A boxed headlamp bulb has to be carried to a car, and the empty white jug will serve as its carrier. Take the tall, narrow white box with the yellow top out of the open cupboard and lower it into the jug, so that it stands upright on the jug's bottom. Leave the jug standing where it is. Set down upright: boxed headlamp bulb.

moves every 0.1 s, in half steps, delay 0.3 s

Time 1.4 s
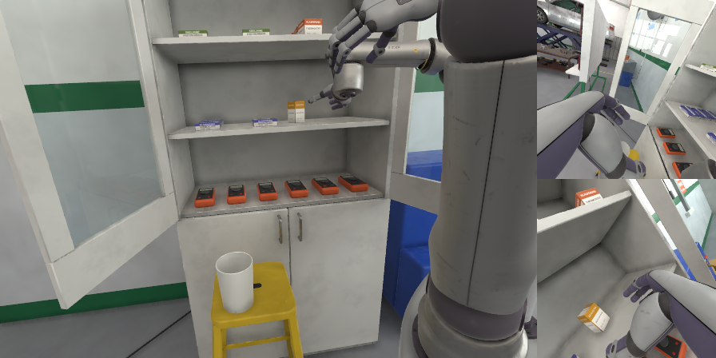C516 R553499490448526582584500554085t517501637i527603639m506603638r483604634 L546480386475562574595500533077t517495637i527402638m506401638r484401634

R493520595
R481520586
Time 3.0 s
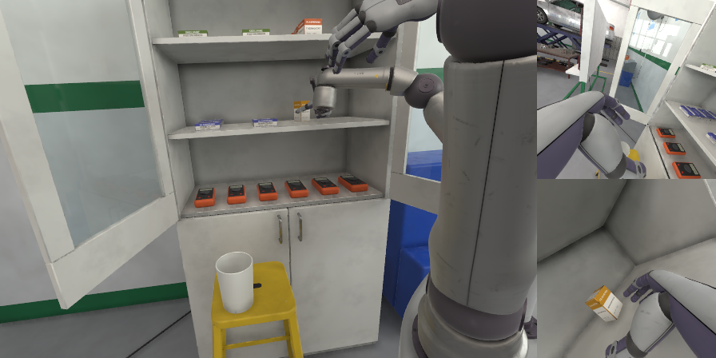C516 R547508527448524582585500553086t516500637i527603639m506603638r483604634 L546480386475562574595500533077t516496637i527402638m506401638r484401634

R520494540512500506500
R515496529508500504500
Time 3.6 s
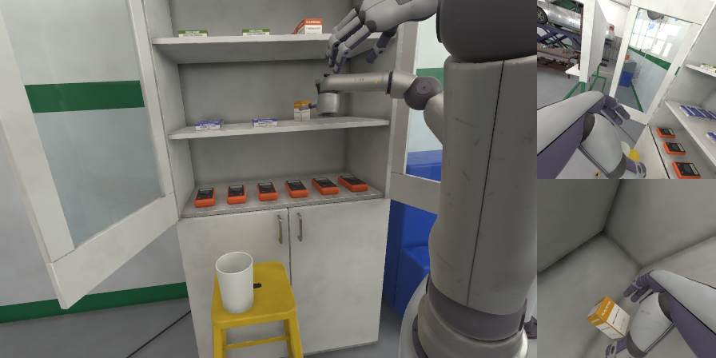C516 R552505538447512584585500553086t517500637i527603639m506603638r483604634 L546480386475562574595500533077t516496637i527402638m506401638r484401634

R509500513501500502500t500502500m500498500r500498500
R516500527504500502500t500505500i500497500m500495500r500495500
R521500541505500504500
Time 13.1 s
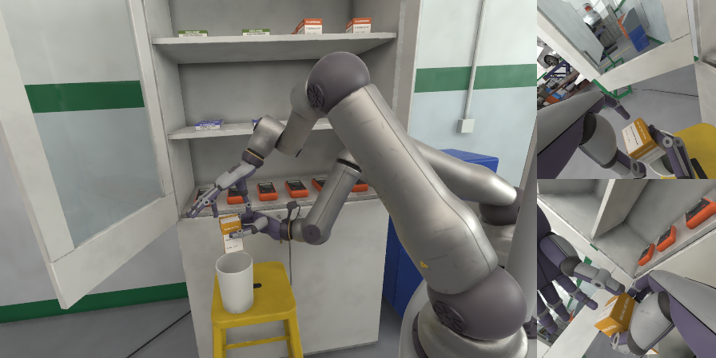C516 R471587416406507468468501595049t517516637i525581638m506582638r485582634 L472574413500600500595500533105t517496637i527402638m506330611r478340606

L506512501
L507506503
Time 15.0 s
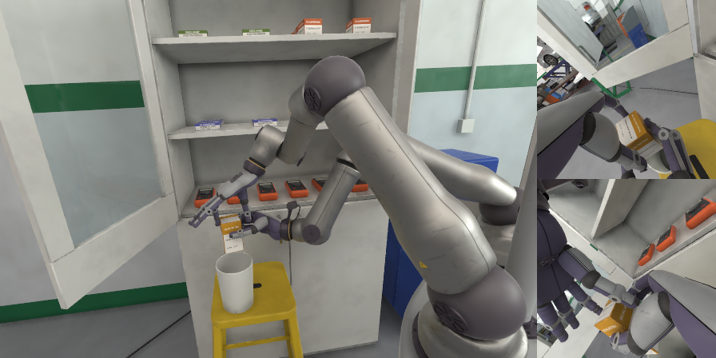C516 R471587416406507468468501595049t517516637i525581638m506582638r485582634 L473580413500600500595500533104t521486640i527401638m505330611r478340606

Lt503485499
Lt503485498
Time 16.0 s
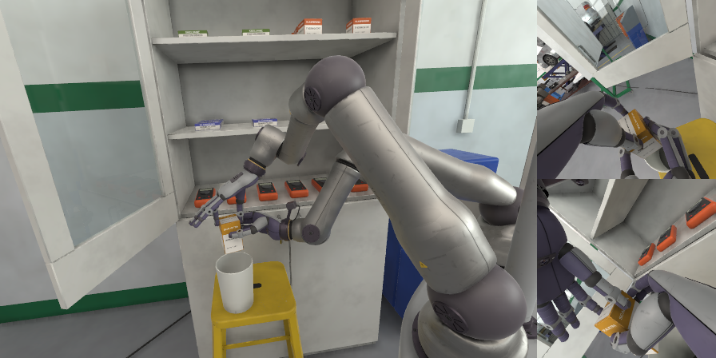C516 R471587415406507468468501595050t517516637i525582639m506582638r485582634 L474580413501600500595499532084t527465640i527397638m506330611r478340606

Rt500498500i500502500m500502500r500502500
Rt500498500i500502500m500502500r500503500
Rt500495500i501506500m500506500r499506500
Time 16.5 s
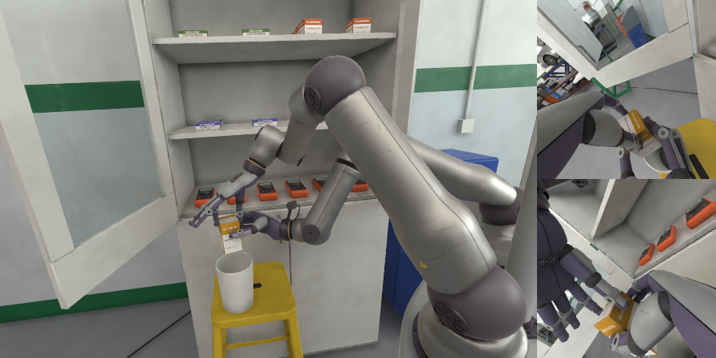C516 R471587416406507468468501595053t517514637i525584639m506584638r485583634 L474580413501600500595499532083t527463640i527396638m506330611r478340606

Rt500487500i501515500m500516500r499516500
Rt500492500i501510500
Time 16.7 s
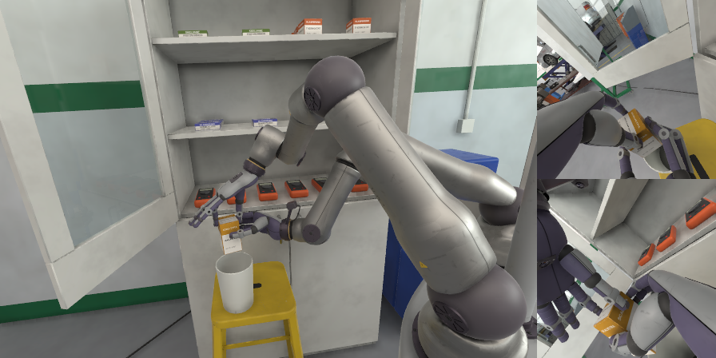C516 R471587416406507468468501595057t517512637i526586639m505586638r485586634 L473580413501600500595500533083t527463640i527396638m506330611r478340606

hold
hold
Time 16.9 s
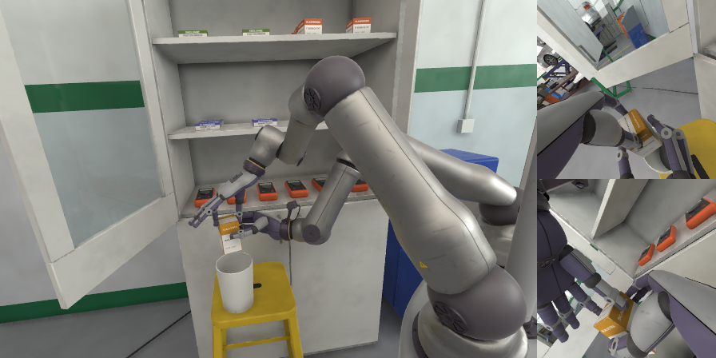C516 R471587416406507468468501595071t517506637i526594638m506594638r484594634 L473580413501600500595500533083t527462640i527396638m505330611r478340606

hold
R501500502
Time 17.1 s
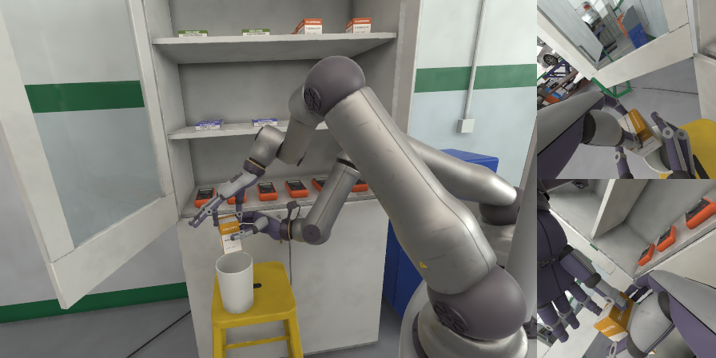C516 R471587416406507468468501595088t517498637i527603638m506603638r484603634 L473580413501600500595500533083t527462640i527396638m505330611r478340606

R513502505
R531504510
R545506515
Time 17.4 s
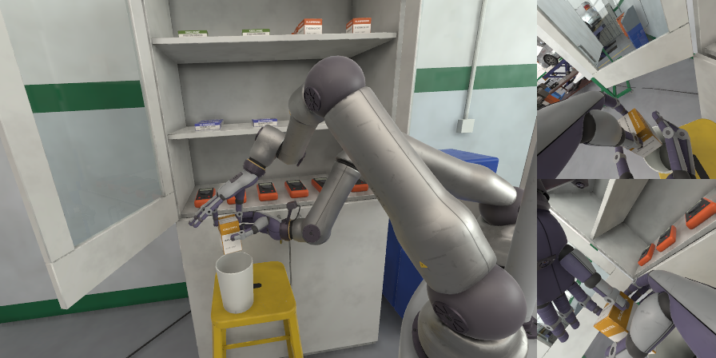C516 R471587416406507468468501595090t517498637i527604638m505605638r483605634 L474580413501600500595500533082t527462640i527396638m505330611r478340606

R552506520
R558506521
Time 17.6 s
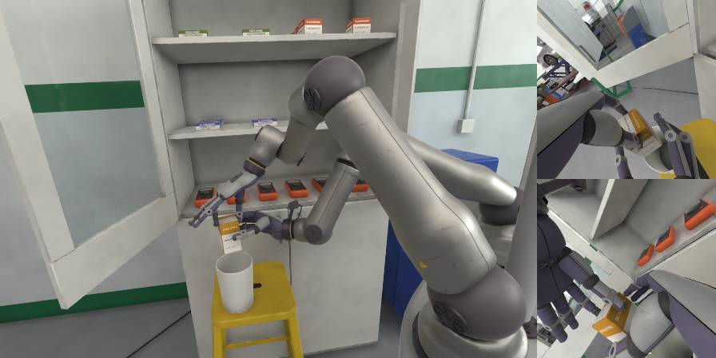C516 R473587416406507468468501595090t517498637i527604638m506605638r483605634 L474580413501600500595500533082t527462640i527396638m506330611r478340606

R560502524501502502500
R563498532501504502500
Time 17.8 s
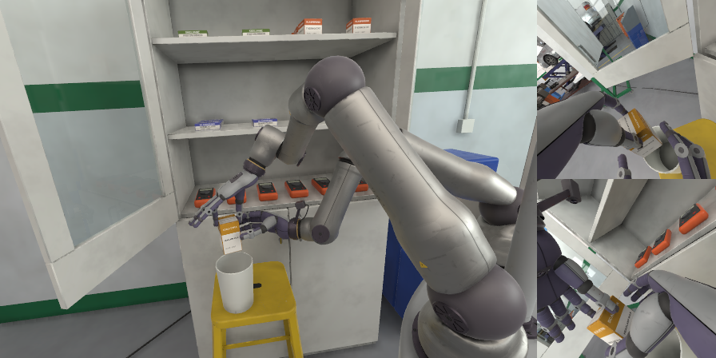C516 R479588418406507468468501595090t517498637i527604638m506605638r483605634 L473580413501600500595500533082t527462640i527396638m506330611r478340606

R568496538500508500500
R573492547500510500500 L501506502
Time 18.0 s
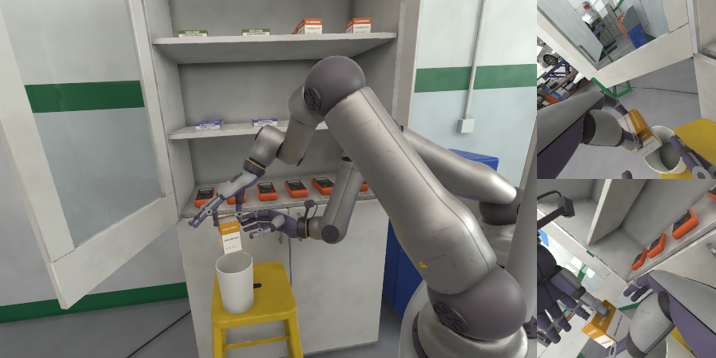C516 R485588421406507468468501595090t517498637i527604638m506605638r483605634 L474580413501600500595500533082t527462640i527396638m506330611r478340606

R577490552500512500500 L501514502
R578490550500512500500 L502522503
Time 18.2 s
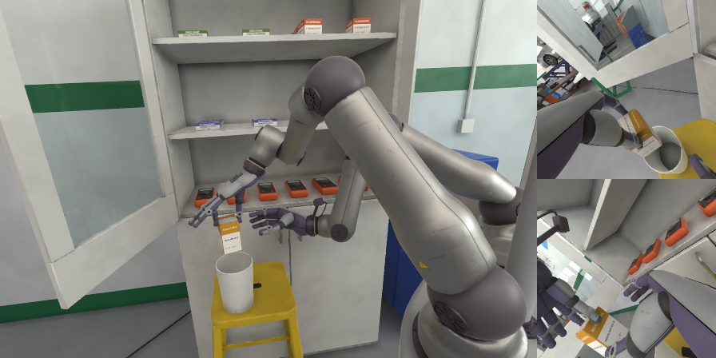C516 R493588425405507470470500595090t517498637i527604638m505605638r483605634 L474580413501600500595500533082t527462640i527396638m506330611r478340606

R573492547500510500500 L502524503
R563492542498508501500 L503524505499498503500
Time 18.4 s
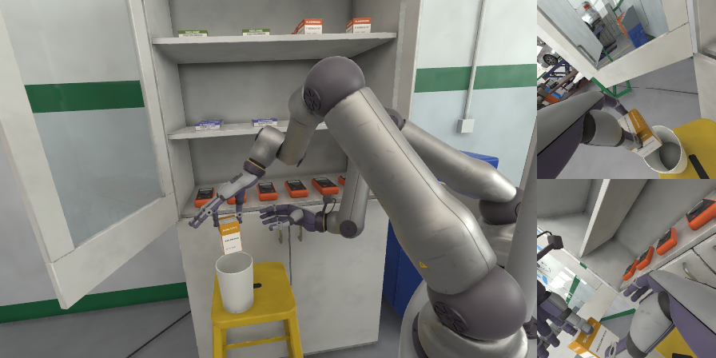C516 R501587430404507474474500597090t517498637i527604638m505605638r483605634 L474581413501600500595499533082t527462640i527396638m506330611r478340606

R552494533498508501500 L503522505
R539496524500506500500 L501518504
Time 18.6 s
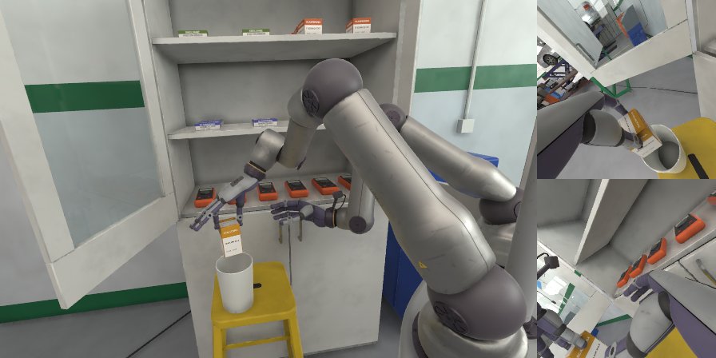C516 R509586436403507479479500598090t517498637i527604638m506605638r483605634 L474584413501600500595500533082t527462640i527396638m506330611r478340606

R527496518501504502500 L499514503
R515498511 L501508502
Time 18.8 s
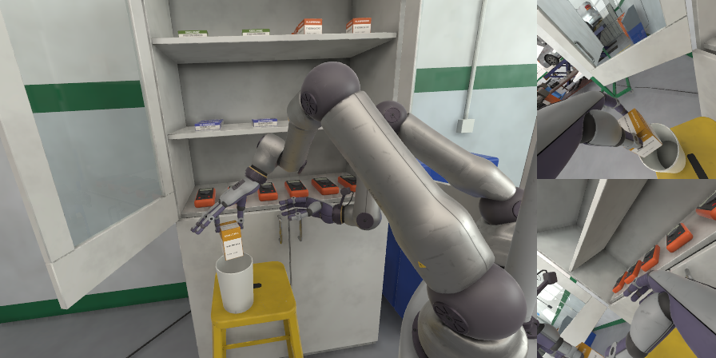C516 R516585440402507481481501598090t517498637i527604638m505605638r483605634 L474586414500600499594501533082t527462640i527396638m506330611r478340606

R504500502500502500500
R500500500 L500500500
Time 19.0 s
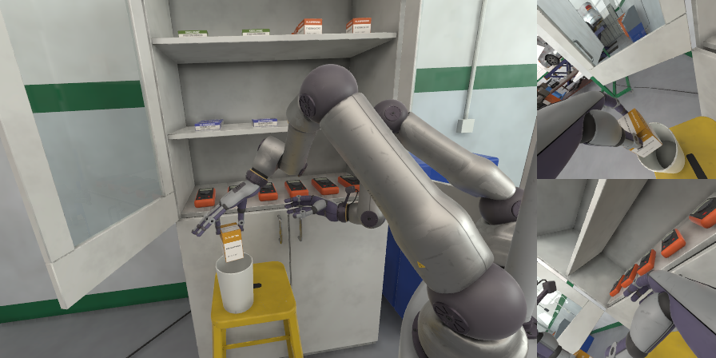C516 R520585443402507483483500599090t517498637i527604638m505605638r483605634 L474588414499600500594501533082t527462640i527396638m506330611r478340606

hold
L500502500
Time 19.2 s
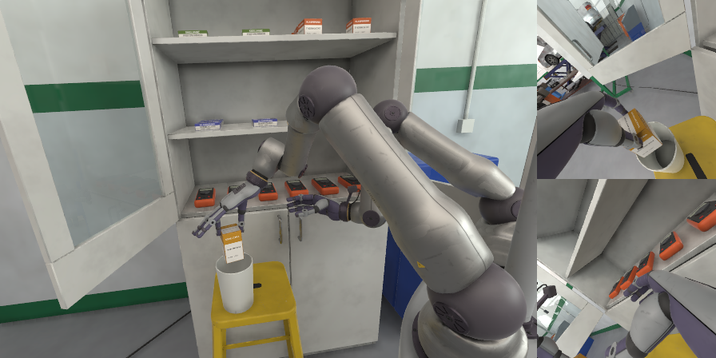C516 R521585444401507484484500599090t517498637i527604638m505605638r483605634 L474589414499600500594501533082t527462640i527396638m506330611r478340606

L501516502502500499500
L503532501
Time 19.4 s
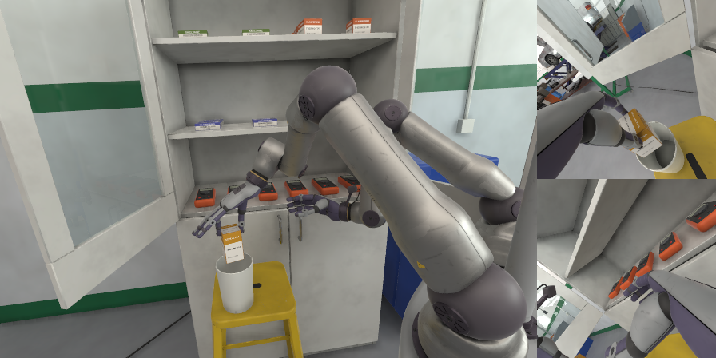C516 R521585444401507485485500599090t517498637i527604638m506605638r483605634 L474589414499600500594501533082t527462640i527396638m505330611r478340606

L503548501
L501558502
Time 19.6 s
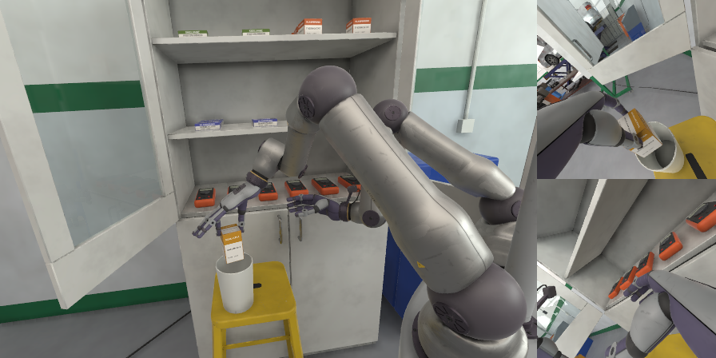C516 R521585444401507485485500599090t517498637i527604638m505605638r483605634 L474589414499600500594501533082t527462640i527396638m506330611r478340606

L498562501
L498562501
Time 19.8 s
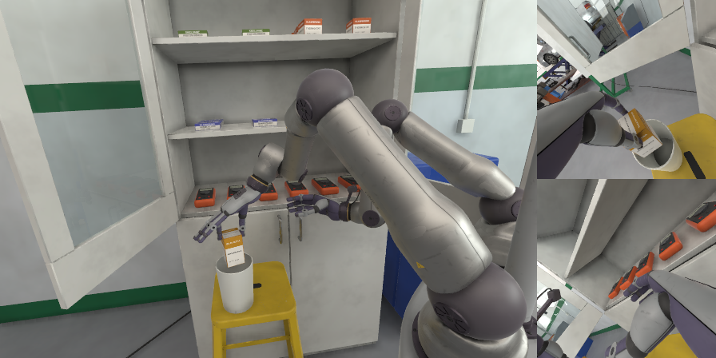C516 R521585444401507485485500599090t517498637i527604638m505605638r483605634 L475594414500600500594500533082t527462640i527396638m506330611r478340606

L497560499
L497558499
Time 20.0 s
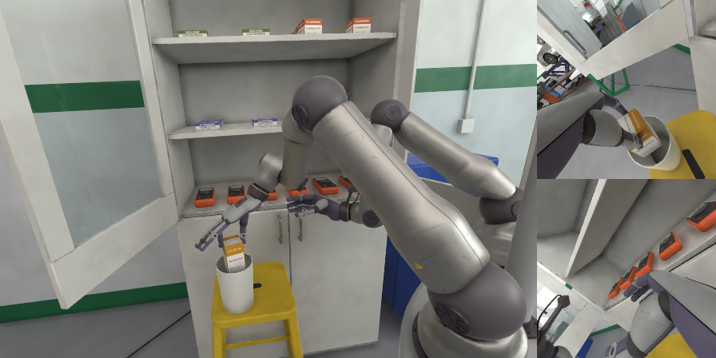C516 R521585444401507485485500599090t517498637i527604638m506605638r483605634 L475602415500600500594500533082t527462640i527396638m506330611r478340606

L496556498
L497556499
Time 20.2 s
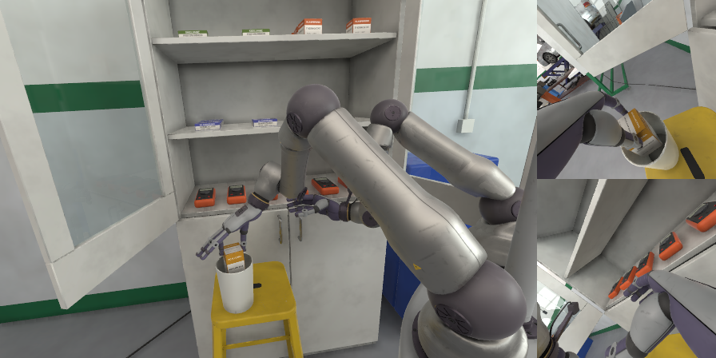C516 R521585444401507485485500599090t517498637i527604638m506605638r483605634 L475609415500600500594500533082t527462640i527396638m505330611r478340606

L496548498
L497540499
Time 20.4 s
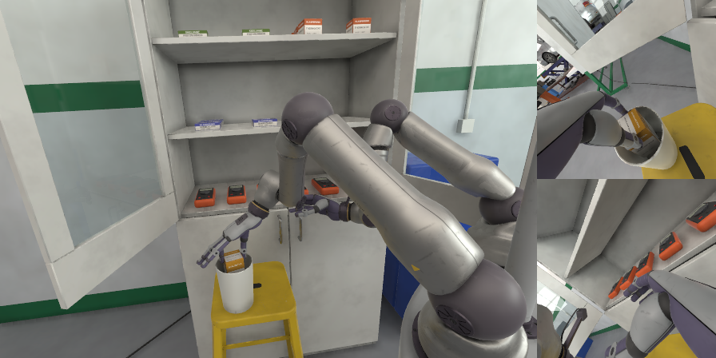C516 R521585444401507485485500599090t517498637i527604638m506605638r483605634 L474614415500600500594500533082t527462640i527396638m505330611r478340606

L500534500
L500532500
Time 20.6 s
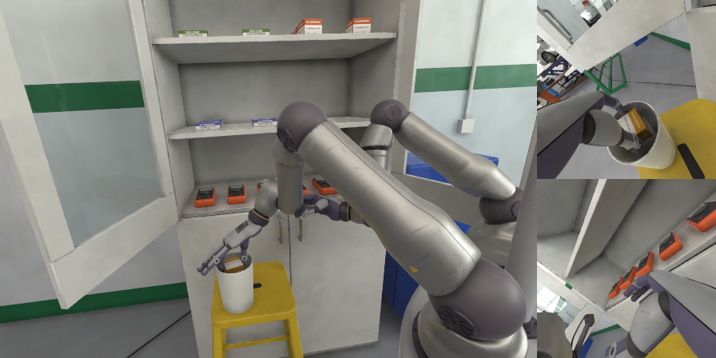C516 R521585444401507485485500599090t517498637i527604638m505605638r483605634 L474620414500600500594500533082t527462640i527396638m505330611r478340606

L500524500
L500518500
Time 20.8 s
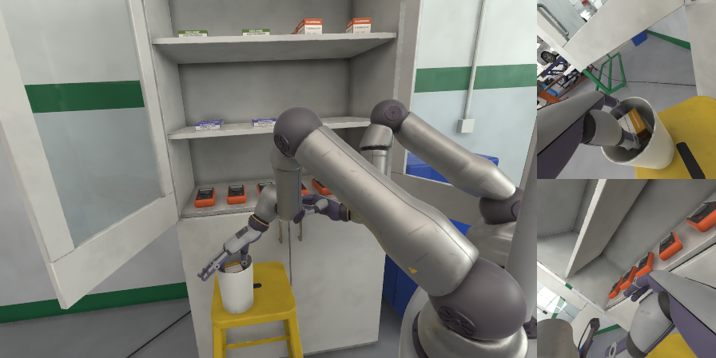C516 R521585444401507485485500599090t517498637i527604638m505605638r483605634 L474625414500600500594500533082t527462640i527396638m505330611r478340606

L500514500
L498512501
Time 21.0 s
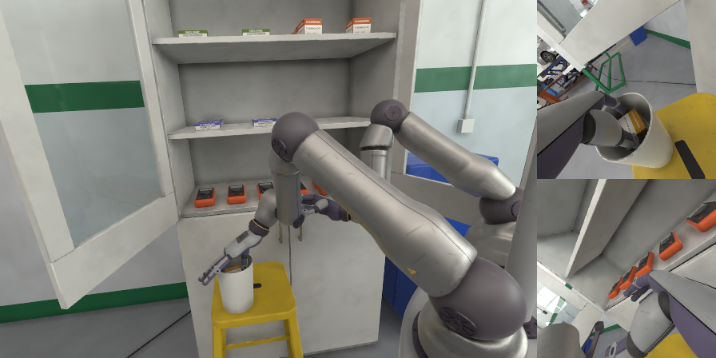C516 R521585444401507485485500599090t517498637i527604638m506605638r483605634 L474627414500600500594500533082t527462640i527396638m506330611r478340606

L500512500
L500512500
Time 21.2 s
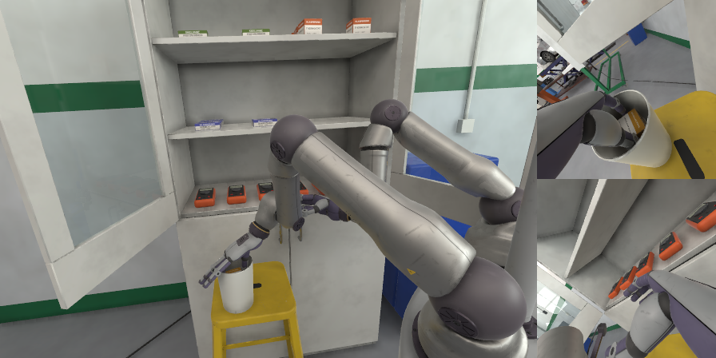C516 R521585444401507485485500599090t517498637i527604638m505605638r483605634 L474629414500600500594500533082t527462640i527396638m505330611r478340606

L500508500
hold
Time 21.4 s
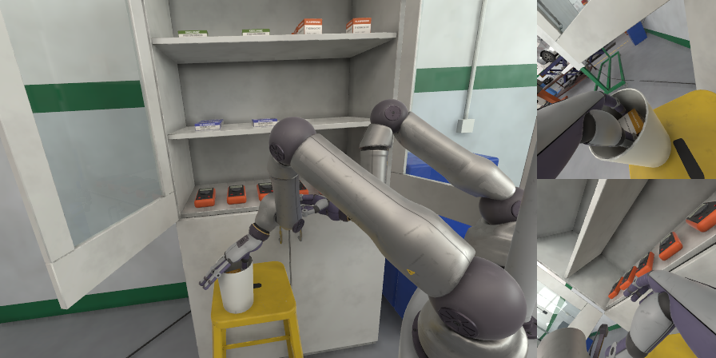C516 R521585444401507485485500599090t517498637i527604638m506605638r483605634 L474630414500600500594500533082t527462640i527396638m506330611r478340606

hold
Lt502506501i500499500
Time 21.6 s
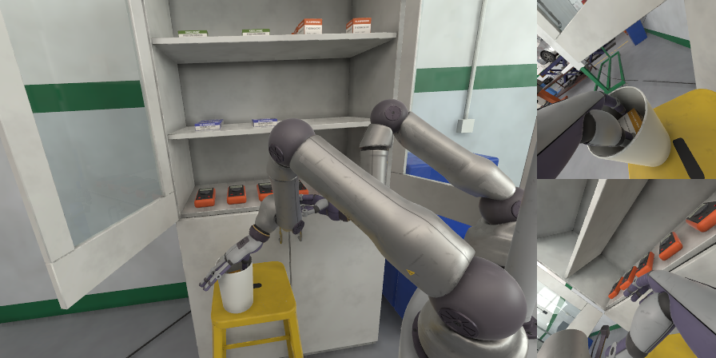C516 R521585444401507485485500599090t517498637i527604638m505605638r483605634 L474631414500600500594500533083t527462640i527396638m505330611r478340606

Lt502505501
Li500500501
Lt496501500
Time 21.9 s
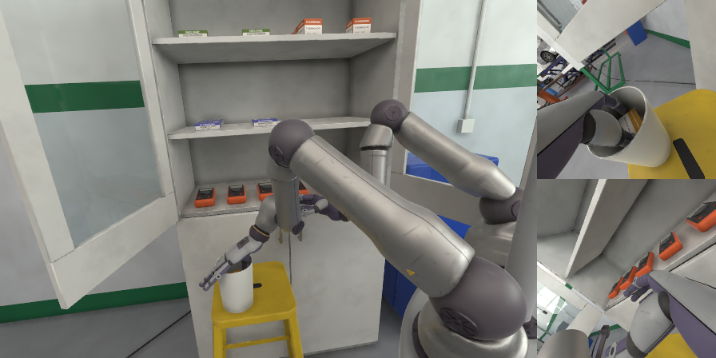C516 R521585444401507485485500599090t517498637i527604638m505605638r483605634 L474631414500600500594500533083t527463640i527396638m506330611r478340606

Lt493500500i500499500m500501501
Lt493500500i500498499m500501502
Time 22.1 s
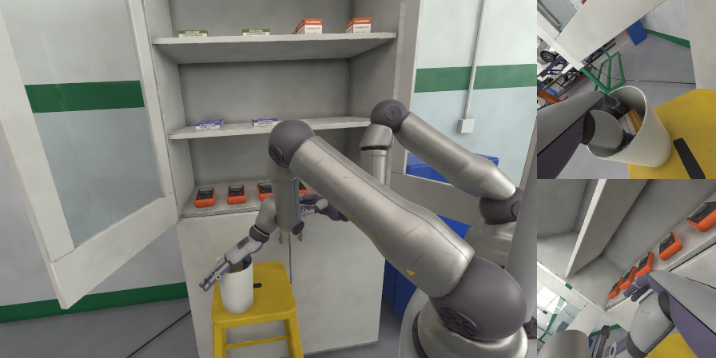C516 R521585444401507485485500599090t517498637i527604638m505605638r483605634 L474632414500600500594500533087t529467641i527395638m506330611r478340606

Lm500502502
Lt498500500m500501502
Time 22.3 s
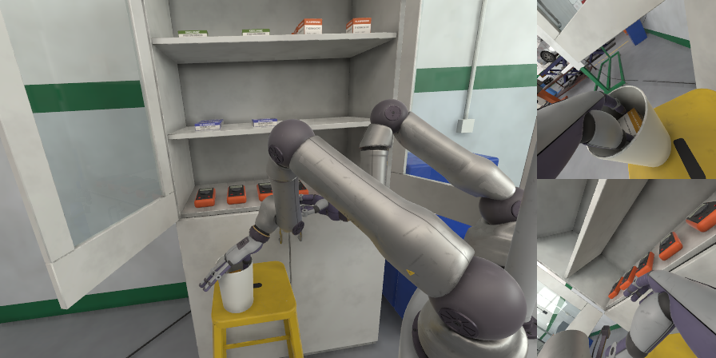C516 R521585444401507485485500599090t517498637i527604638m505605638r483605634 L474632414500600500594500533087t527467641i527395638m505330611r478340606

Li500499500m500501501
Lm500499499
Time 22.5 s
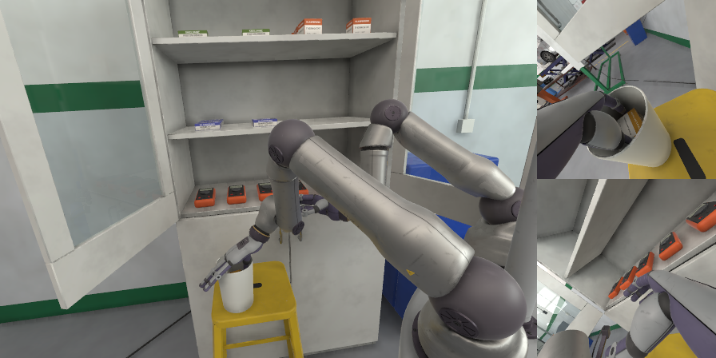C516 R521585444401507485485500599090t517498637i527604638m505605638r483605634 L474632414500600500594500533088t522467641i528394638m506330611r478340606

Li500500501m500498498
Lm500498497
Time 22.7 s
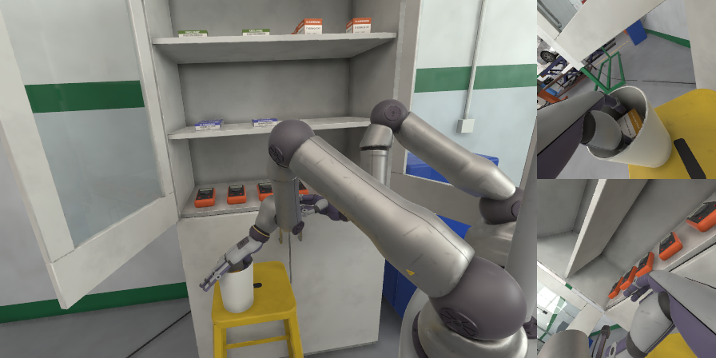C516 R521585444401507485485500599090t517498637i527604638m506605638r483605634 L474632414500600500594500533088t521467641i528394637m506331612r478340606

L500500500i500499500
L500492500i500497499m500498498
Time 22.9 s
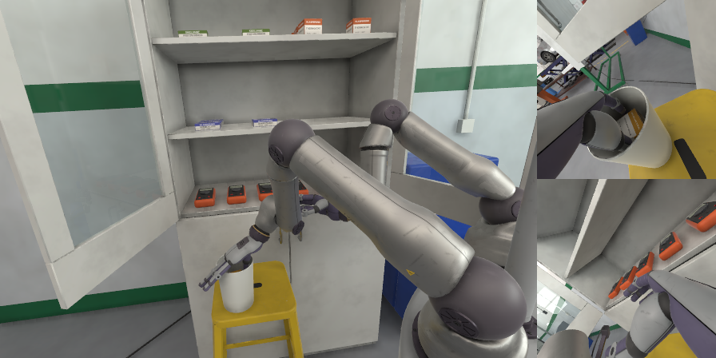C516 R521585444401507485485500599090t517498637i527604638m506605638r483605634 L474631414500600500594500533088t521467641i527394638m506329610r478340606

L500480500m500498498
L499470498
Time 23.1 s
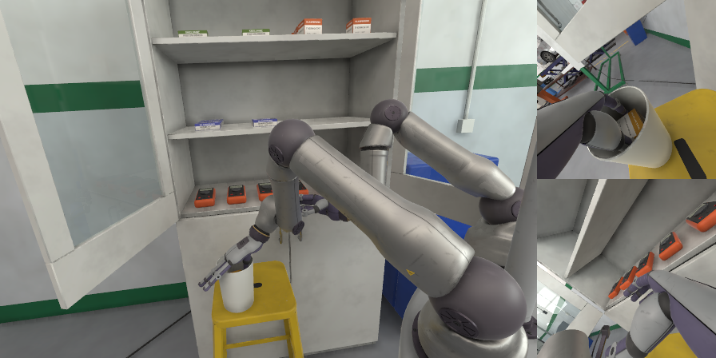C516 R521585444401507485485500599090t517498637i527604638m506605638r483605634 L474632414500600500594500533089t521467641i527394638m505328608r478340606

L497462499i500500499m500500499
L497452499i500501500
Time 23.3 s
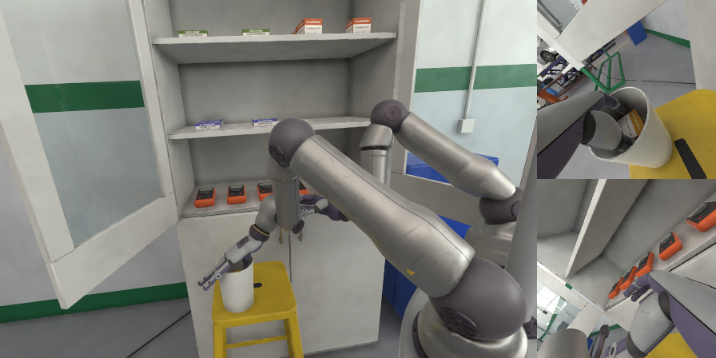C516 R521585444401507485485500599090t517498637i527604638m505605638r483605634 L474630414500600500594500533090t521467641i528393638m505327607r478340606

L500444500m500502502
L501436502i500502501m500503504
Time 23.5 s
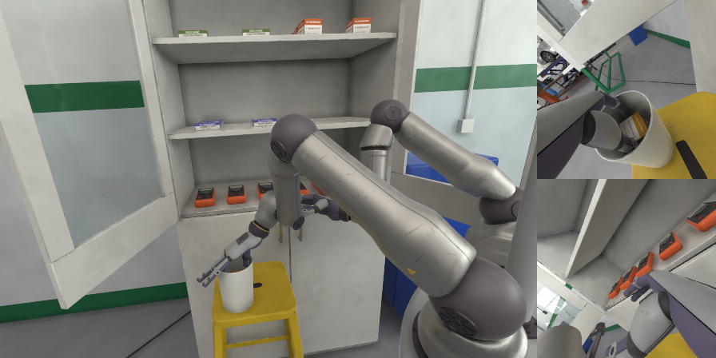C516 R521585444401507485485500599090t517498637i527604638m506605638r483605634 L473625414500600500594500533091t521467641i528392637m505326606r478340606

L503434501i500501501m500502503
L512432504m500502502
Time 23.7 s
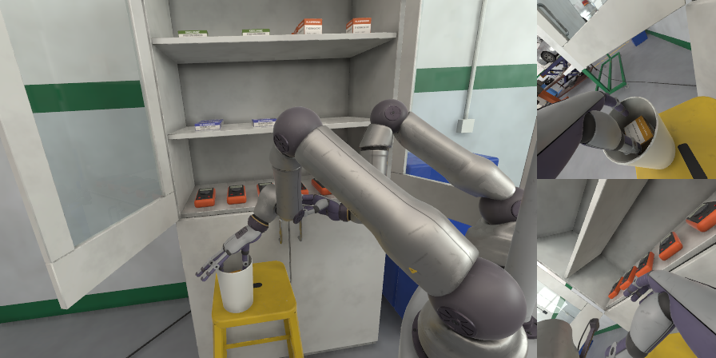C516 R521585444401507485485500599090t517498637i527604638m506605638r483605634 L473621414500600500594500533090t521467641i528393637m505327606r478340606

L522430507i500499500m500501501
L532426512
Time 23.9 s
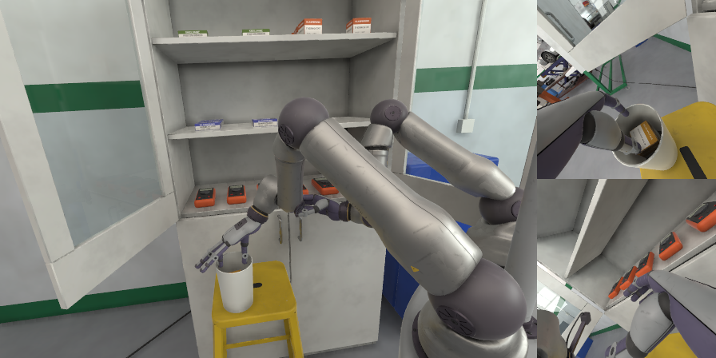C516 R521585444401507485485500599090t517498637i527604638m506605638r483605634 L473614414500600501594500533089t521467641i528394638m506329609r478340606

L538424513m500502502
L535432512m500501502
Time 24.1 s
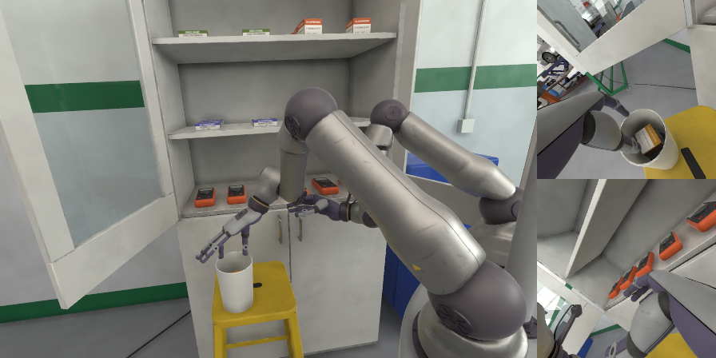C516 R521585444401507485485500599090t517498637i527604638m505605638r483605634 L475606415500600501594500533088t521467641i528394638m506330610r478340606

L528444510m500501502
L522458507
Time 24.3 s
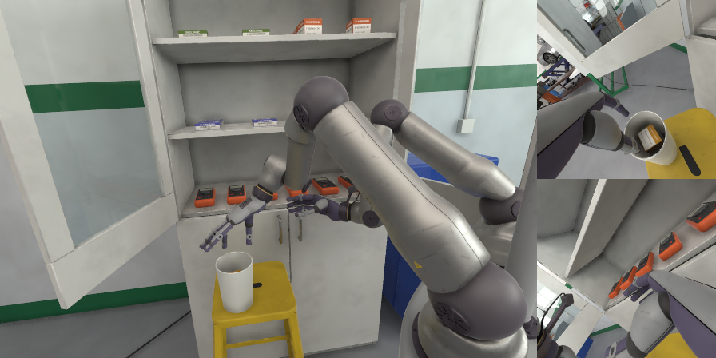C516 R521585444401507485485500599090t517498637i527604638m505605638r483605634 L479598416500600501594500533088t521467641i528393638m505330610r478340606

L515472504m500499499
L507486503
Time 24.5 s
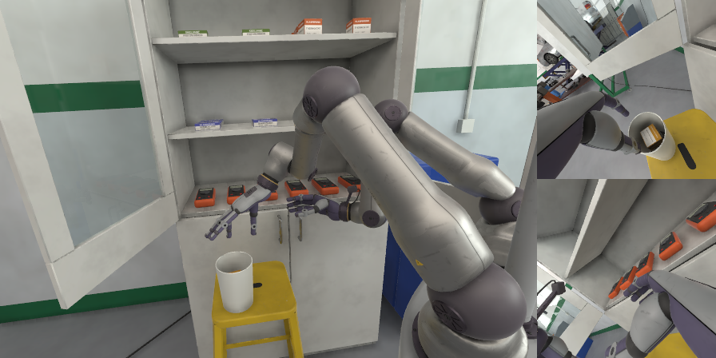C516 R521585444401507485485500599090t517498637i527604638m506605638r483605634 L482591418500600501594500533088t521467641i528393638m505331612r478340606

hold
L500500500
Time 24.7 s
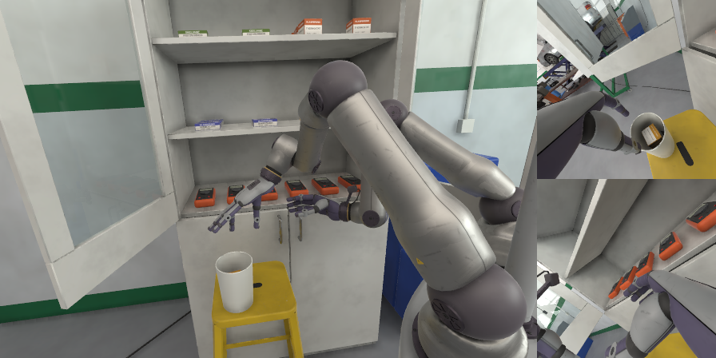C516 R521585444401507485485500599090t517498637i527604638m506605638r483605634 L485587418500600501594500533088t521467641i528393638m506331612r478340606

hold
hold
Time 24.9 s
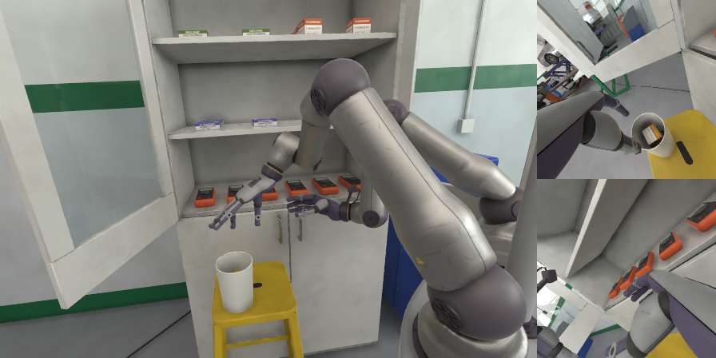C516 R521585444401507485485500599090t517498637i527604638m506605638r483605634 L485585418500600500594500533088t521467641i528393638m505330611r478340606

hold
hold
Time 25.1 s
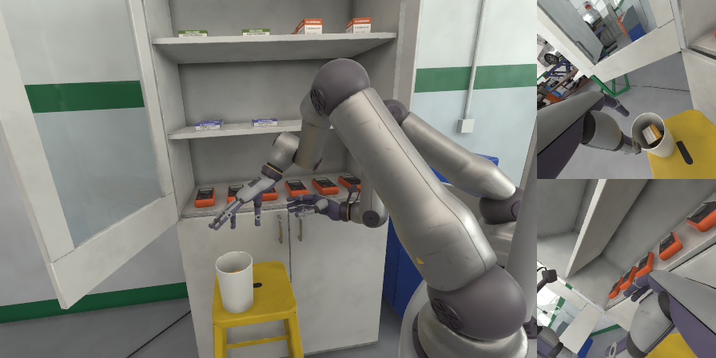C516 R521585444401507485485500599090t517498637i527604638m505605638r483605634 L485585418500600500594500533088t521467641i528393638m506330611r478340606

hold
hold
